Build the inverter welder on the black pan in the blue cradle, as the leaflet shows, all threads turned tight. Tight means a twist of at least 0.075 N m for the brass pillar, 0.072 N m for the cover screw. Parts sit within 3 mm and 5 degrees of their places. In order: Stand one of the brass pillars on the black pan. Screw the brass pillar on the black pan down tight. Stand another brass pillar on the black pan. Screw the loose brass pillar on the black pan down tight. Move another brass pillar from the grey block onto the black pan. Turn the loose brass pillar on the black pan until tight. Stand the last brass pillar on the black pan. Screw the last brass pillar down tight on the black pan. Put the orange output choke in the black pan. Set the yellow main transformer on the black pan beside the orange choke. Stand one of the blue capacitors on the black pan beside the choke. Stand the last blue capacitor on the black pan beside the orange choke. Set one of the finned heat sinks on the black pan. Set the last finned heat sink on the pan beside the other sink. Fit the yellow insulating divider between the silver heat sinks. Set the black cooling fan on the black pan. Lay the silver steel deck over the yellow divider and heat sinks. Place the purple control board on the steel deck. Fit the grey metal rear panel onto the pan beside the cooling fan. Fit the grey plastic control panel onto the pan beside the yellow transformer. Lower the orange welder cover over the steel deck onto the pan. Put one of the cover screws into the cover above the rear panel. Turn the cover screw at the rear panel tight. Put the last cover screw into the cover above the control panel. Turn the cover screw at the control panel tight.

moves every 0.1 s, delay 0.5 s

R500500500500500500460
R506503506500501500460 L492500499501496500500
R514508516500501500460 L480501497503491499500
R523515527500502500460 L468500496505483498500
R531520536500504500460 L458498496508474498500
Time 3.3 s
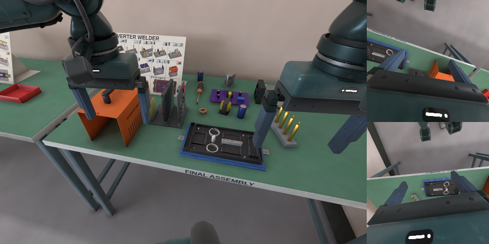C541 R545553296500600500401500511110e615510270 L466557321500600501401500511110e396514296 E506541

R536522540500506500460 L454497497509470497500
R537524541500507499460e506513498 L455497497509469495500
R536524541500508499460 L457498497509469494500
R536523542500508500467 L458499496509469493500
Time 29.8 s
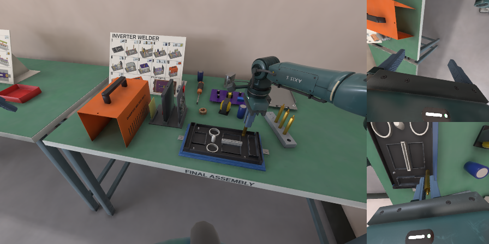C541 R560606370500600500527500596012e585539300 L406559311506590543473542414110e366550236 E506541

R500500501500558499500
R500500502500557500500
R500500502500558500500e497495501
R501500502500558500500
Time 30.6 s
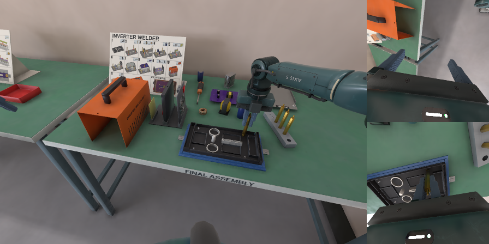C541 R560607370500600500590500456012e585537301 L406559311506590543473543414110e366550236 E506541

R501500501500557500500
R501500501499557499500
R501500501499554499508
R501500501500534500500
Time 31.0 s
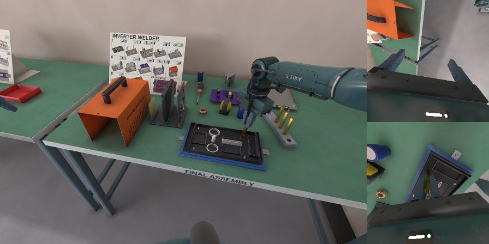C541 R560607370500600500535500406012e584536301 L406559311506590543473543414110e366550236 E506541

R500500500
hold
R500500500500496500500
R500500500500476500500
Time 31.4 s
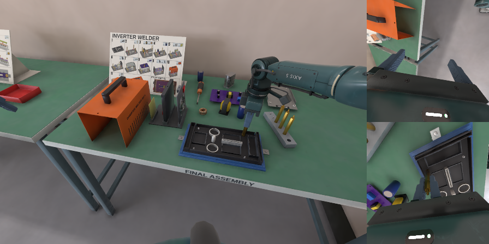C541 R560607370500600500442500419012e583535301 L406559311506590543473542414110e366550236 E506541

R500500500500454500500
R500500500500444500500
R500500500500442500500e499501501
R500500500500442500500
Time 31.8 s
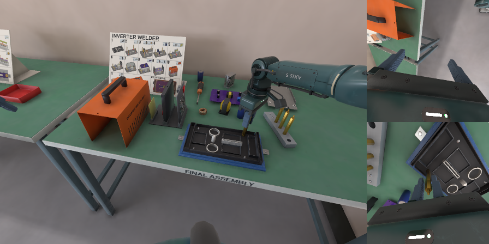C541 R560607370500600500428500431020e584535301 L406559311506590543473542414110e366550236 E506541

R500500500500442500500
R500500500500443500500
R500500500500443500500
R500500500500442501500
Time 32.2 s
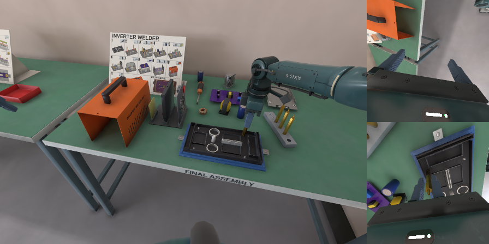C541 R560607370500600500486500401020e584536301 L406559311506590543473542414110e366550236 E506541

R500500500500442501500
R500500500500442500500
R500500500500442500500
R500500500500442501500
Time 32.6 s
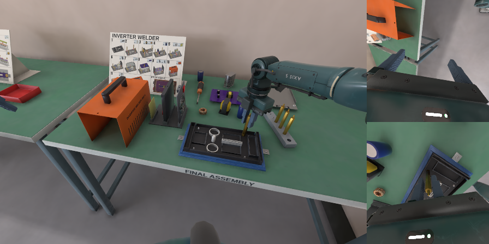C541 R560606370500600500567500426020e584537301 L406559311506590543473542414110e366550236 E506541

R500500500500442501500
R500501500501442500500
R500500500501443500500
R500500500500443500500e500499499
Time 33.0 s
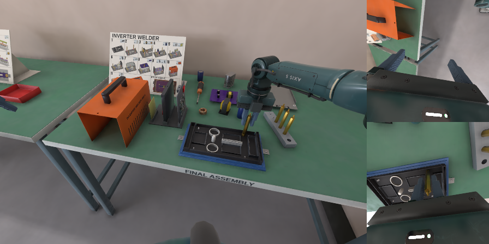C541 R560606370500600499600500504020e584538300 L406559311506590543473542414110e366550236 E506541

R500500500500442500500
R500500500500442501500
R500500500500443501500
R501500500500443500500
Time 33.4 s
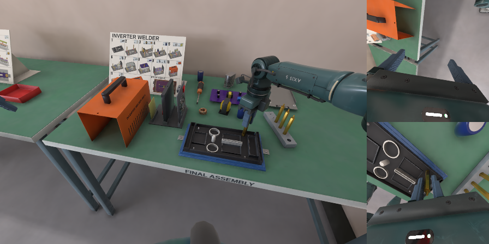C541 R560606370500600500569500572020e585539300 L406559311506590543473542414110e366550236 E506541

R500500500500442500500
R500500500500442500500
R500500500500446500500
R500500500500466500500
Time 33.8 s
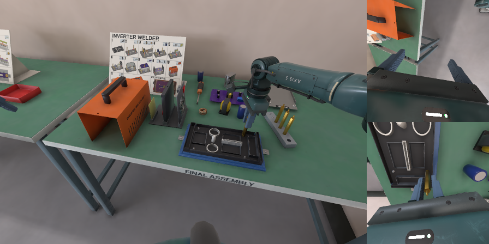C541 R560607370499600500479500598020e585540300 L406559311506590543473542414110e366550236 E506541

hold
hold
R500500500500500500500
hold
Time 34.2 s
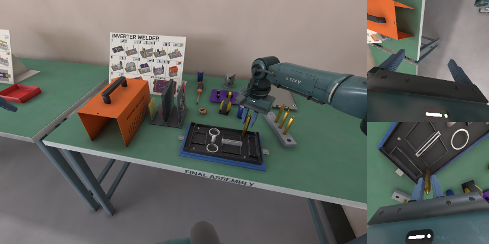C541 R560606370500600500412500547020e585541300 L406559311506590543473542414110e366550236 E506541

R500500500500500500489
hold
hold
hold
R500500500500504500500
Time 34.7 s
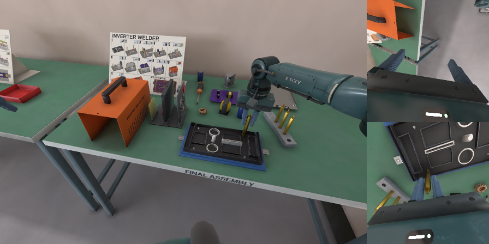C541 R560606370500600500404500529020e585541300 L406559311506590543473542414110e366550236 E506541

R500500500500523500500
R500500500500544500500
R500500500500554500500
R500500500500555500500e500496501
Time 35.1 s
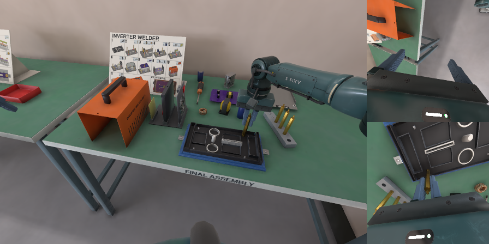C541 R560606370500600500404500529013e585541300 L406559311506590543473542414110e366550236 E506541

R499500500500555500500
R499500500500555500500
R499500500500556500500
R499500501499555500500
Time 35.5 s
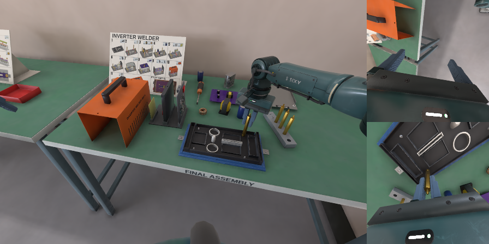C541 R560607370500600500433500575013e585541300 L406559311506590543473542414110e366550236 E506541

R499500501499555500500
R499500501500555499500
R500500501500555499500e497496501
R500500501500556500500
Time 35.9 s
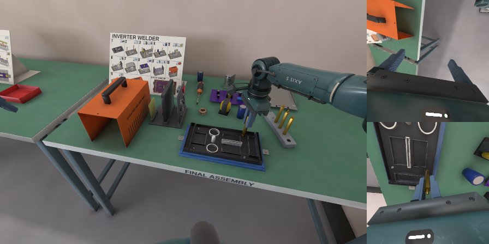C541 R560607370500600500511500599013e586540300 L406559311506590543473542414110e366550236 E506541

R500500501500556500500
R500500502500555500500
R500500502500555500500
R500500502500555500500
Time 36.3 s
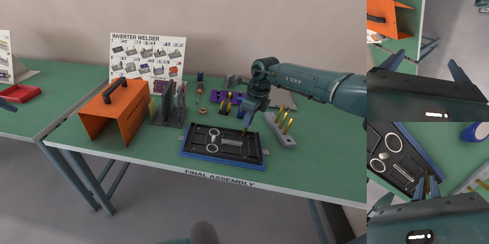C541 R560607370500600500581500559012e585539300 L406559311506590543473542414110e366550236 E506541

R500500502500555500500
R500500501500555500500
R501500501500556500500e497495502
R501500501499556500500
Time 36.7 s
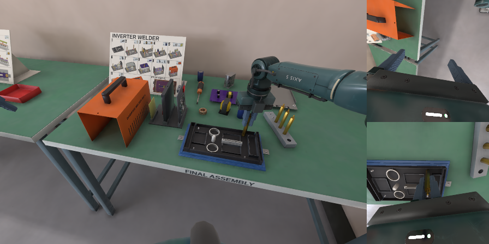C541 R560606370500600500598500480012e585538300 L406559311506590543473543414110e366550236 E506541

R501500501500555499500
R501500501500551499500
R500500501499533500500
R499500501500512500500
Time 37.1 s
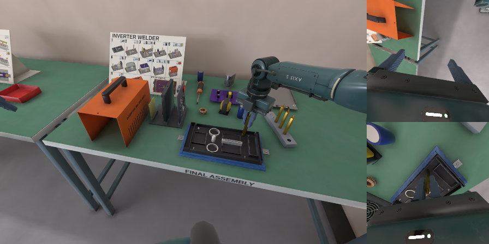C541 R560606370499600500551500414012e585536300 L406558311506590543473542414110e366550237 E506541

hold
hold
R499500501500500500510
R499500501500500500507
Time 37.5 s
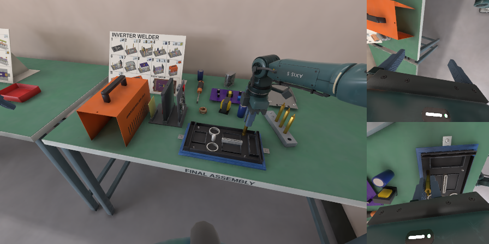C541 R560605370499600500485500401014e584534301 L406558311506590543473543414110e366550237 E506541

hold
hold
R501499500
R501490500
R500479500
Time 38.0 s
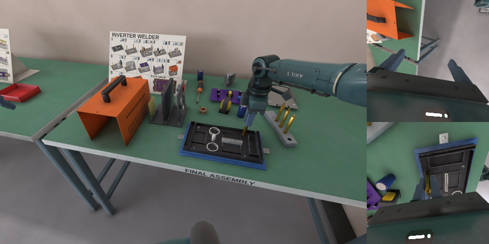C541 R560605370499600500483500402018e584534300 L406558311506590543473542414110e366550237 E506541

R500468500
R500463500
R500466500
R500475500
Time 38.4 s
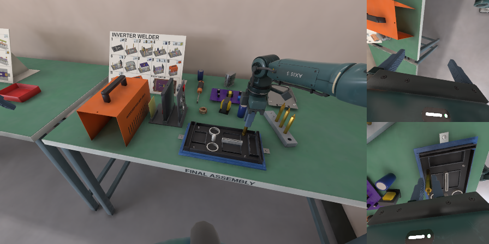C541 R560605370500600500483500401020e584533300 L406558311506590543473542414110e366550237 E506541

R500487500
R499496500
hold
R500500500
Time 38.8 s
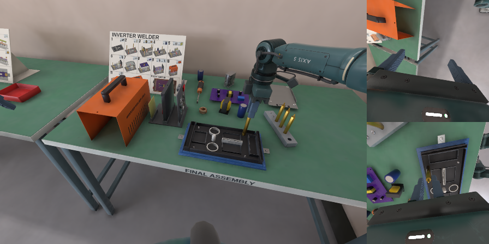C541 R560591370500600500483500401020e584526299 L406558311506590543473542414110e366550237 E506541

R502499500500499500503
R510495499500492500500
R519490499500484500500
R529488498500476500500
